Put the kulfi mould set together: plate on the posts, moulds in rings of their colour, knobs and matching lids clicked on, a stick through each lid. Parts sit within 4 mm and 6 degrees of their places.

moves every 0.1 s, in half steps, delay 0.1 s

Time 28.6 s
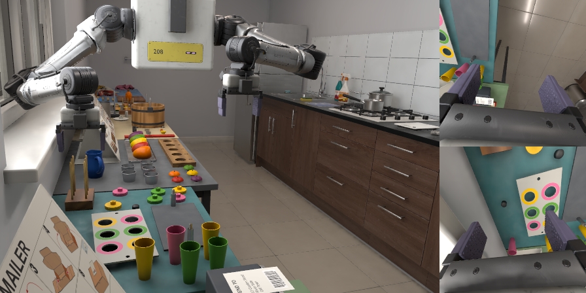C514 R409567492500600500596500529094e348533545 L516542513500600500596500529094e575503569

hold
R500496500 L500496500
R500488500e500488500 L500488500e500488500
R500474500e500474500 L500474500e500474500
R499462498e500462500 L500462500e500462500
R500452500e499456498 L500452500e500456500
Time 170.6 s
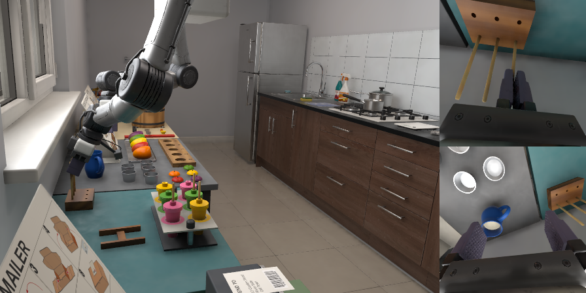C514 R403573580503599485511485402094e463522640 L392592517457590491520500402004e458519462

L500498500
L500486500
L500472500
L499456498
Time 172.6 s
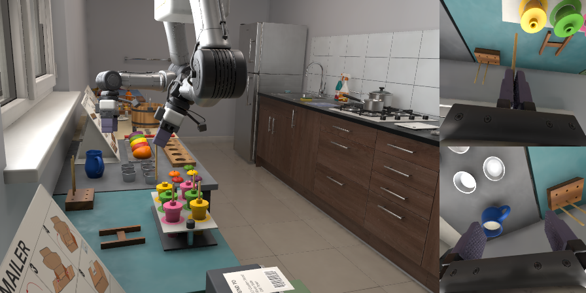C514 R403573580503599485511485402094e463522640 L462566515457590491520500402004e503509442

L601486495e555474489
L585496496
L560506498
L532508500
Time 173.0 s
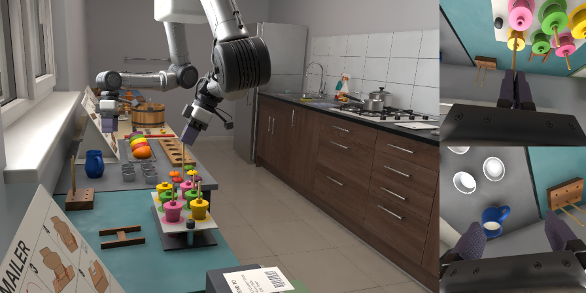C514 R403573580503599485511485402094e463522640 L480565515457590491520500402004e512504440

hold
L502500499
hold
hold
L500504500
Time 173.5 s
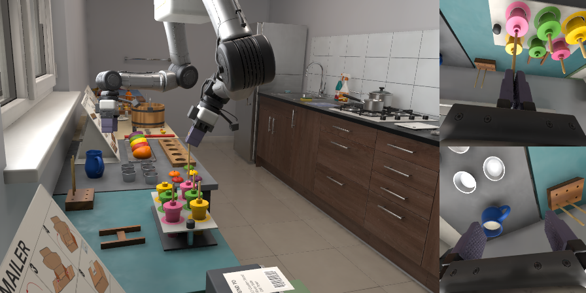C514 R403573580503599485511485402094e463522640 L482565515457590491520500402004e513504440

L500510500
L500526500
L500544500
L499574498e486518515
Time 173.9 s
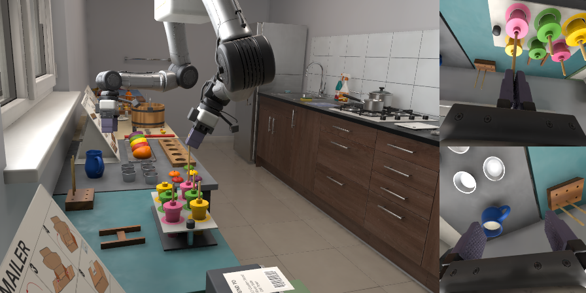C514 R403573580503599485511485402094e463522640 L482569515457590491520500402004e513505441

L500594500e480524523
L498594501e483526526
L500576500500500500514e489520525
L502544499
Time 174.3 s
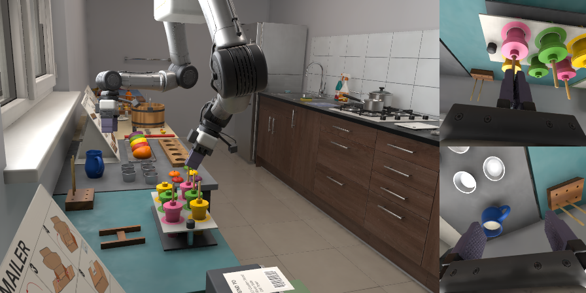C514 R403573580503599485511485402094e463522640 L481587515457590491521500402004e509510446

hold
L500502500
hold
hold
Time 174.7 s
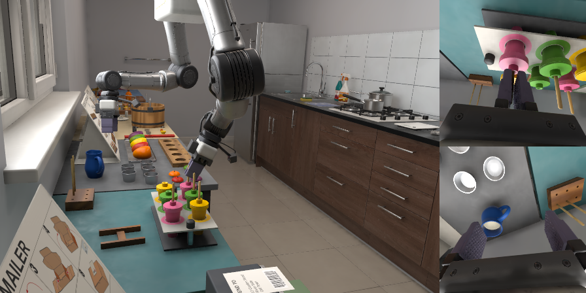C514 R403573580503599485511485402094e463522640 L481591515457590491520500402017e509510447

hold
hold
L500476500
L496450499499500498500
L480426502
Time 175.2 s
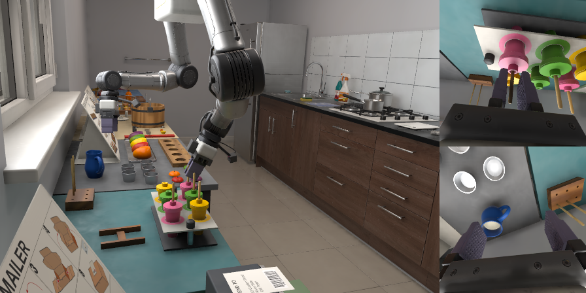C514 R403573580503599485511485402094e463522640 L481588515457590491520500402018e510509445

L458418507e487490479
L430432512501500497500e469504489
L408458515e454518502
L394484517e444526514
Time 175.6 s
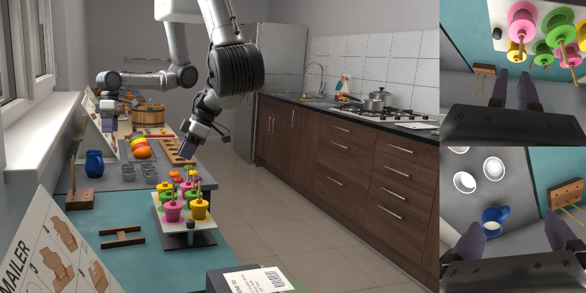C514 R403573580503599485511485402094e463522640 L471573516459591492520500402018e505509443

L392498518499500498500e437528520
L392506516e434528523
L392510516e433526526
L392512518501500497500e431524526
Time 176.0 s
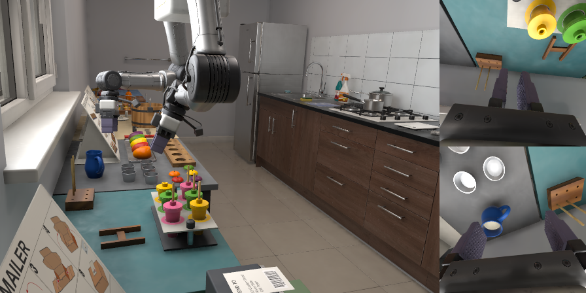C514 R403573580503599485511485402094e463522640 L449573519460591491520500402018e491515448

L392512518e429520529
L392510516e429518529
L394510515499500498500e428514531
L394510517e427510534
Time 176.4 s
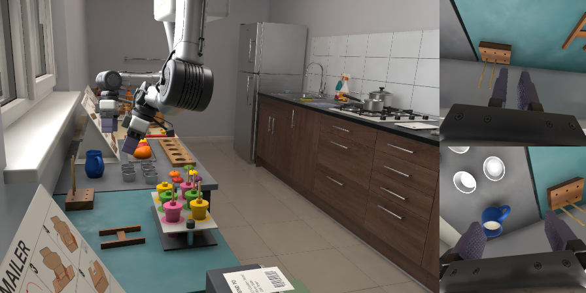C514 R403573580503599485511485402094e463522640 L427575522461592492520500402018e477519454

L394512517501500497500e427506534
L394514515
L397516514501500497500
L416518512
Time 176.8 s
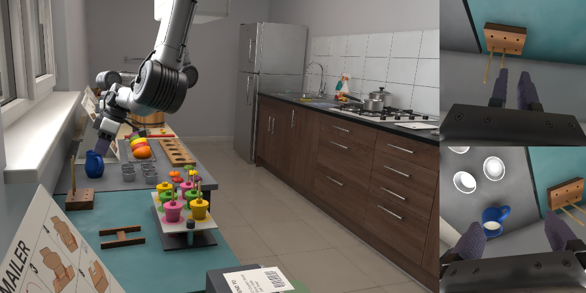C514 R403573580503599485511485402094e463522640 L405578526462592492520500402018e462520462

L437520507
L469514502
hold
hold
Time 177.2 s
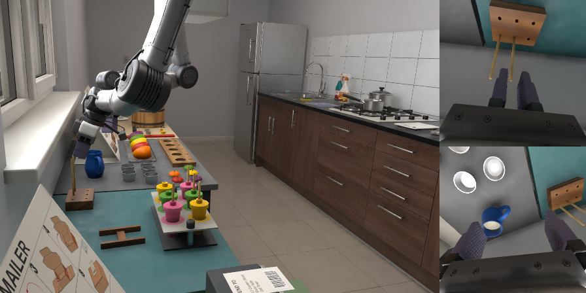C514 R403573580503599485511485402094e463522640 L394582527463593492520500402018e457520465

hold
L489526499
L480548498500500500494e484502516
L479554498
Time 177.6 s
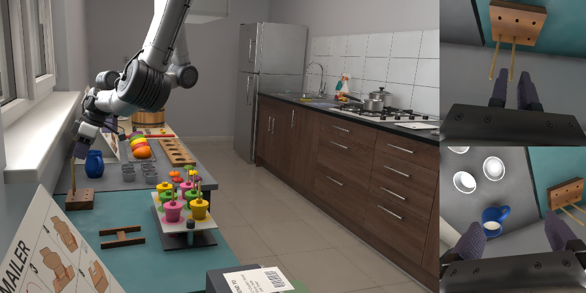C514 R403573580503599485511485402094e463522640 L392585527463593492520500402018e455520467

L484542495
L491524497
L497508499
hold
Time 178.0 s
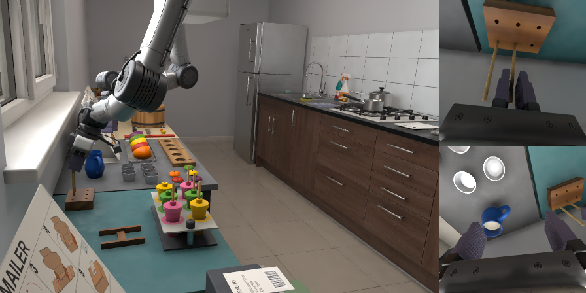C514 R403573580503599485511485402094e463522640 L390592526463593492520500402012e454521469

L500500500500500500487
hold
L500500500
hold
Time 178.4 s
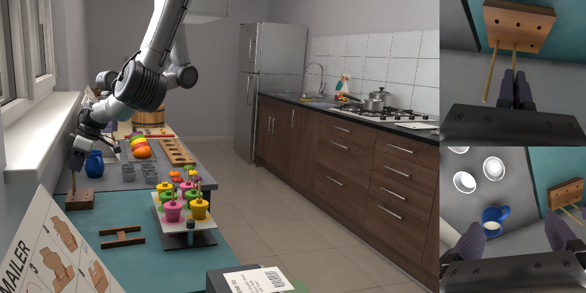C514 R403573580503599485511485402094e463522640 L390592526463593492520500402005e454521469

L500498500
L500486500
L500472500
L499454498
L505446496
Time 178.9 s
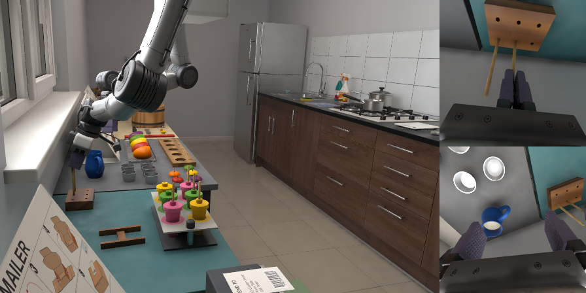C514 R403573580503599485511485402094e463522640 L390588526463593492520500402005e454520467

L534446487e517490461
L569456474
L595466461
L604472456
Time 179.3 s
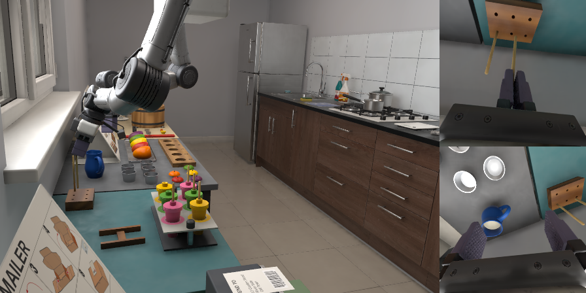C514 R403573580503599485511485402094e463522640 L399578523463593492520500402004e462518458

L606476456
L605478454e572476437
L607480453e570468438
L605480454
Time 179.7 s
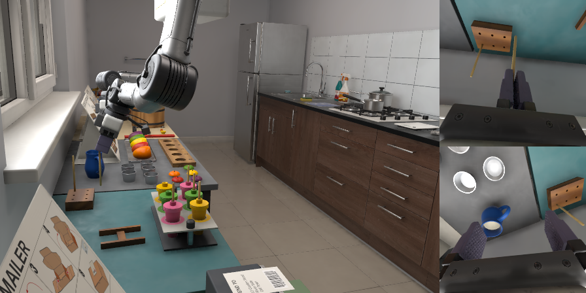C514 R403573580503599485511485402094e463522640 L420573513463593492520500402004e478514445

L606480456
L606478456
L605478454
L605478454e566442450
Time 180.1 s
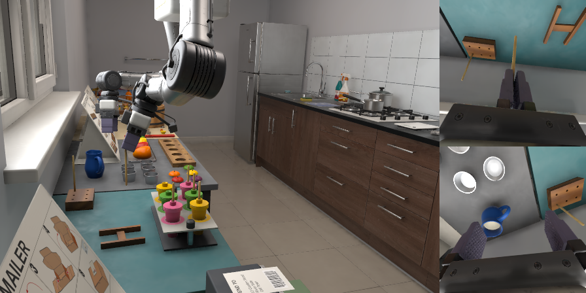C514 R403573580503599485511485402094e463522640 L442568504463593493520500402004e494505434

L605480454e562438451
L601484455e557436456
L587496464
L563504474
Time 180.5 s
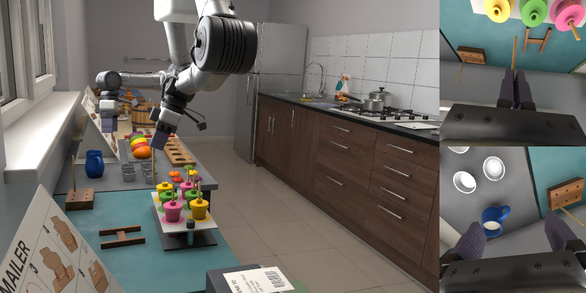C514 R403573580503599485511485402094e463522640 L463564495463593492520500402004e506492425

L533506485
hold
L500502500
hold
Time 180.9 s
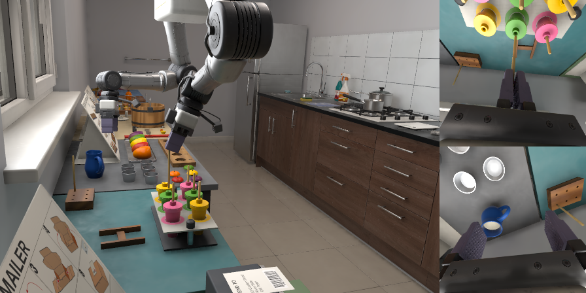C514 R403573580503599485511485402094e463522640 L470565492463593492520500402005e508490424

hold
hold
L500504500
L502510499
L502526499
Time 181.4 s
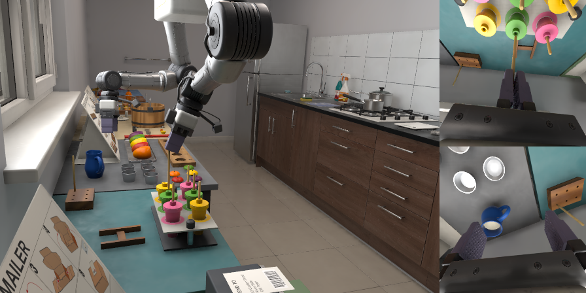C514 R403573580503599485511485402094e463522640 L469566493463593492520500402005e508490424

L500544500
L500572500
L500594500e488538527
L500594500
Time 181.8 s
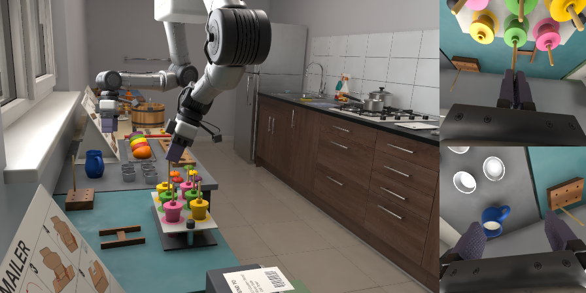C514 R403573580503599485511485402094e463522640 L470577492463593492520500402004e507495429

L498576501500500500514
L502544499
L502516499
hold
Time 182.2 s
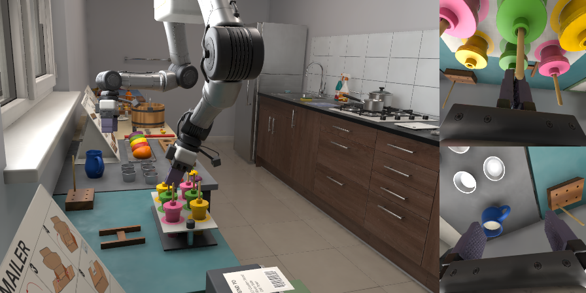C514 R403573580503599485511485402094e463522640 L470590493463592492520500402006e506500432

hold
L500500500
hold
hold
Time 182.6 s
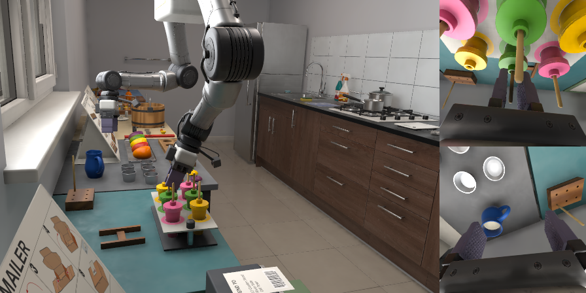C514 R403573580503599485511485402094e463522640 L470590492463593492520500402018e506500432

L498476501
L495450504
L482426510
L464418520e484488484
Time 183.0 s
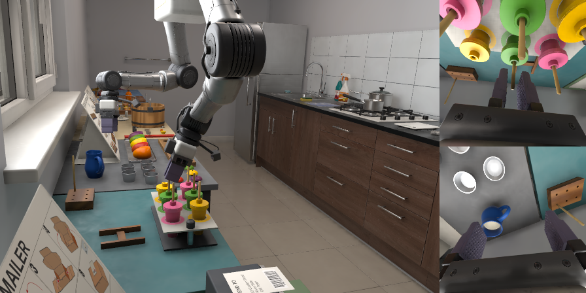C514 R403573580503599485511485402094e463522640 L468582493463593492520500402018e507497430

L438432535
L418458547
L408484555
L404500556
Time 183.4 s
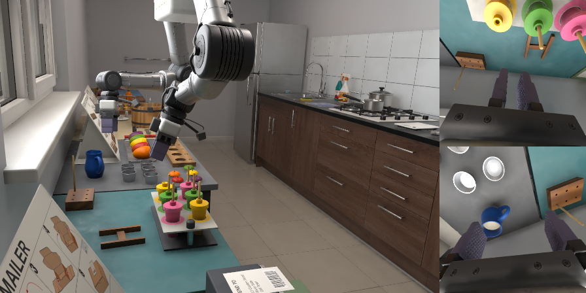C514 R403573580503599485511485402094e463522640 L453572502463593492520500402018e499503433

L404508554e430554552
L404510556
L404510556
L406512555
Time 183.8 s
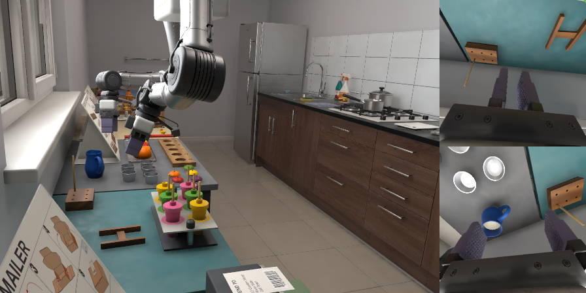C514 R403573580503599485511485402094e463522640 L433574513463593492520500402018e485513444

L406512555
L406512553e425528560
L404512554e420522559
L406512553
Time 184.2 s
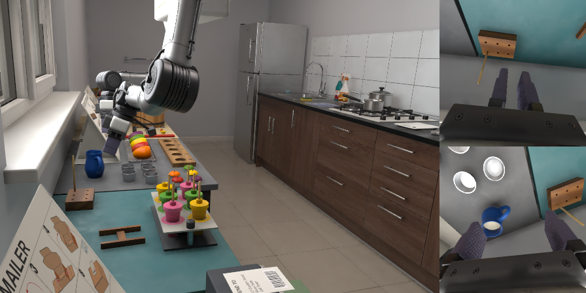C514 R403573580503599485511485402094e463522640 L413576524463593492520500402018e469520457

L408514553
L410516552
L423518541
L444520528
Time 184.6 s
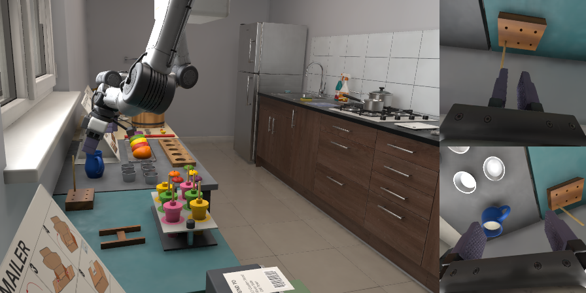C514 R403573580503599485511485402094e463522640 L395580534463593492520500402018e456522471

L472514511
hold
L500500500
hold
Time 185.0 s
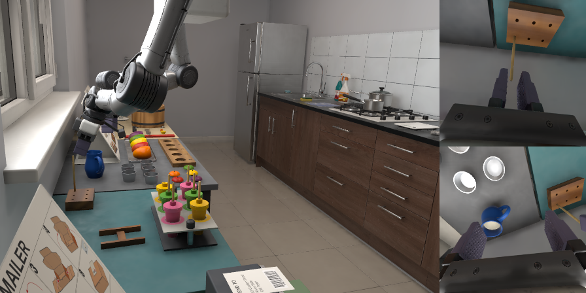C514 R403573580503599485511485402094e463522640 L391582536463593492520500402018e454522473

hold
hold
L491524497e489498506
L482548495500500500494
L477554495
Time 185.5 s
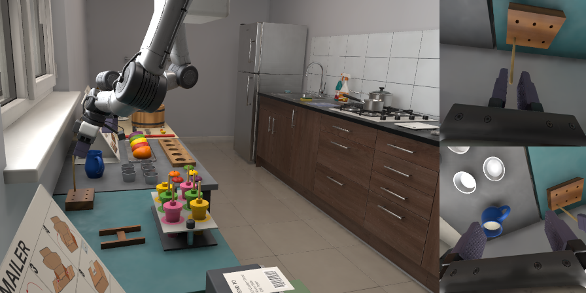C514 R403573580503599485511485402094e463522640 L390586535463593492520500402018e452522475

L482542497
L491524499
hold
hold
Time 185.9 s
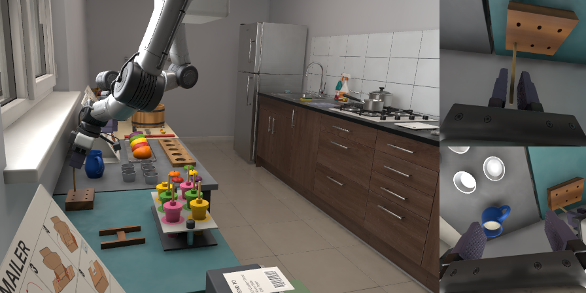C514 R403573580503599485511485402094e463522640 L387592535463593492520500402018e451522478

hold
L499500498499500498483
hold
hold
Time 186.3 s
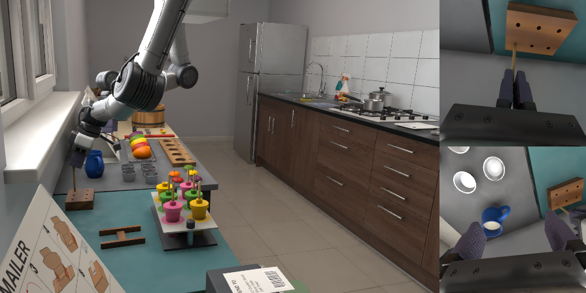C514 R403573580503599485511485402094e463522640 L387592535464593492520500402005e451522477

L500498500
L500488500
L500472500
L500456500
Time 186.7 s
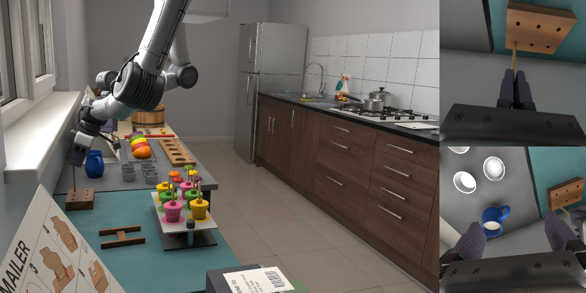C514 R403573580503599485511485402094e463522640 L387590535464593492520500402004e451522476

L506446498e498494475
L533446492e515496462
L565454479e539498450
L591466471
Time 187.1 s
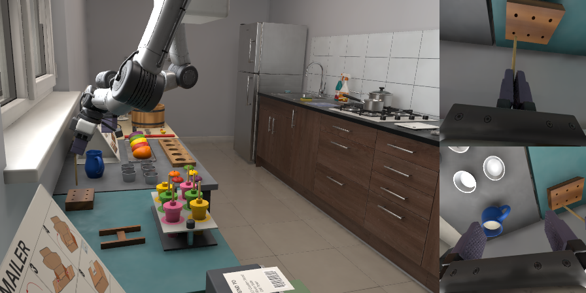C514 R403573580503599485511485402094e463522640 L394579533464593492520500402004e455521469

L599474468500500500500
L601478468
L603478467
L604478465500500500500e568484445
